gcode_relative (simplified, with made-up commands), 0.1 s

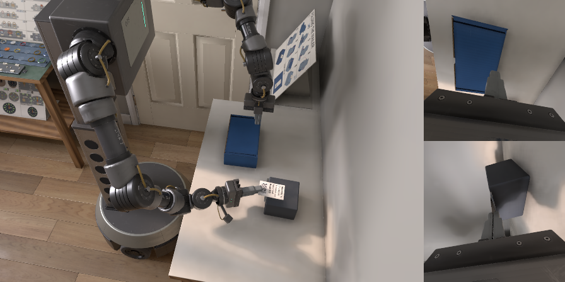R 594 -269 80, 92 38 -5, -5 0 -100, 0. L 563 3 148, 3 0 -100, 100 -2 3, 0. Base. Camera 542 -981 1156, -10 64 -76, 99 16 0

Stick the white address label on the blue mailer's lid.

T1 G91 G1 X-1.0 Y-0.2 Z4.2 A-0.2 B1.0 C0.0 S0.0
T2 G91 G1 X0.0 Y0.0 Z0.0 A0.0 B0.0 C0.0 S0.3
